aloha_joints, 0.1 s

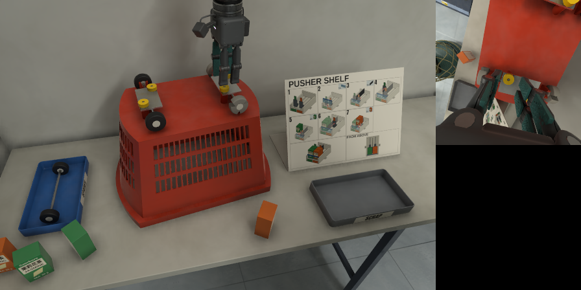R joints 136 -9 -4 70 11 -66 118, 904 -141 368, 0 0 -100, 87 -49 0, 38. Torso joints 613. Base. Camera 473 375 746, 48 -55 -68, -75 -67 1
[2.381, -0.166, -0.077, 1.229, 0.185, -1.160, 2.068, 0.34, 0.613, 0.000, 0.000, 0.000]

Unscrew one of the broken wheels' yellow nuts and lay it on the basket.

[2.365, -0.170, -0.076, 1.254, 0.190, -1.117, 2.065, 0.33, 0.613, 0.000, 0.000, 0.000]
